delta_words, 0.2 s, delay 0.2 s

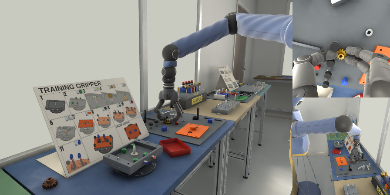R 116 327 1042, -1 100 0, 90 1 -43, 23, tips 0 -23 158, 15 22 161, -15 22 160. Base. Camera 342, 0 19 98, 100 1 0

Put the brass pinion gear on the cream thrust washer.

R right 0 close 14t500506500i500491499m500491499 B500500500
